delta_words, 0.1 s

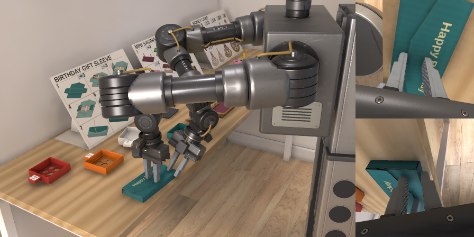R -38 707 1082, -48 87 -11, 75 34 -57, 20. L -104 702 1042, -1 100 1, -80 -1 60, 24. Base. Camera 736, -2 43 90, 100 4 0

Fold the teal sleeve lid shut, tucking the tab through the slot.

R down 6 tipright 1 close 1 L left 1 down 3 tipaway 0 B500500500
